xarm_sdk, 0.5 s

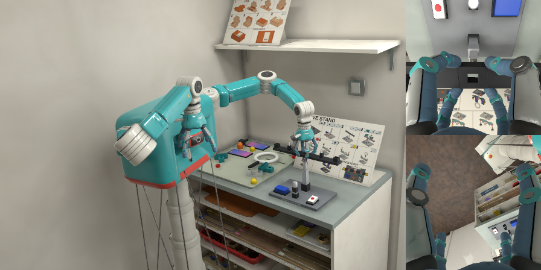R 285 -209 453, 0 0 -100, 0 100 0, 126, tips 0 -73 123, 72 0 123, 0 72 123, -72 0 123. L 463 380 205, 0 0 -100, -85 -52 0, 46, tips 0 29 122, 30 0 122, 0 -31 122, -31 0 122. Base. Camera 1040 -1264 961, -53 78 -34, 84 53 -11
right.set_servo_cartesian([285.2, -209.3, 453.3, -180.0, -0.1, 180.0])
right.set_gripper_position(850)
right.move_thumb(0.0, -72.6, 123.2)
right.move_index(72.4, 0.0, 123.3)
right.move_middle(0.0, 72.4, 123.3)
right.move_ring(-72.4, 0.0, 123.3)
left.set_servo_cartesian([462.6, 380.4, 204.9, 179.9, 0.0, -58.5])
left.set_gripper_position(311)
left.move_thumb(0.0, 28.8, 122.1)
left.move_index(29.8, 0.0, 121.9)
left.move_middle(0.0, -30.8, 122.4)
left.move_ring(-31.2, 0.0, 122.3)
base.move(0.0, 0.0, 0.0)

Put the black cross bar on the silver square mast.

right.set_servo_cartesian([285.1, -209.4, 453.3, -180.0, -0.1, 180.0])
left.set_servo_cartesian([461.4, 379.8, 186.3, 180.3, 0.2, -58.2])
left.set_gripper_position(211)
left.move_thumb(0.0, -2.0, 105.1)
left.move_index(-11.2, -1.0, 95.9)
left.move_middle(2.0, 11.2, 94.4)
left.move_ring(10.8, -1.0, 94.3)
base.move(-0.1, 0.0, 0.0)
